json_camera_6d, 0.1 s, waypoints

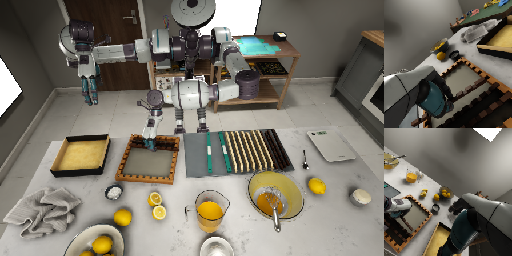R -424 -162 958, -1 72 69, 10 69 -72, 119, tips 21 -14 152, 30 130 154, 6 130 155. L -205 92 1121, 3 73 68, 15 -67 72, 6, tips 22 -44 153, 30 -70 154, 6 -71 154. Base. Camera 913, 0 -72 -70
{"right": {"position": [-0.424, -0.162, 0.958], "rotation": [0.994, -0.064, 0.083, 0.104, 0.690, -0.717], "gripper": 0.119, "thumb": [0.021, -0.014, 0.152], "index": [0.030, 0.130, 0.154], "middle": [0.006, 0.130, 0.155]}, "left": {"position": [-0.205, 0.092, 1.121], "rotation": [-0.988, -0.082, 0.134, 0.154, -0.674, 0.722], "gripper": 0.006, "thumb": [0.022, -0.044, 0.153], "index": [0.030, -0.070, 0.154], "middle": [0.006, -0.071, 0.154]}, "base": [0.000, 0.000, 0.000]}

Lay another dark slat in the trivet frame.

{"right": {"position": [-0.423, -0.163, 0.958], "rotation": [0.994, -0.071, 0.077, 0.105, 0.692, -0.715], "gripper": 0.119, "thumb": [0.021, -0.014, 0.152], "index": [0.030, 0.130, 0.154], "middle": [0.006, 0.130, 0.155]}, "left": {"position": [-0.224, 0.099, 1.125], "rotation": [-0.995, -0.036, 0.094, 0.094, -0.674, 0.733], "gripper": 0.000, "thumb": [0.022, -0.054, 0.150], "index": [0.030, -0.063, 0.152], "middle": [0.006, -0.067, 0.153]}, "base": [0.000, 0.000, 0.001]}
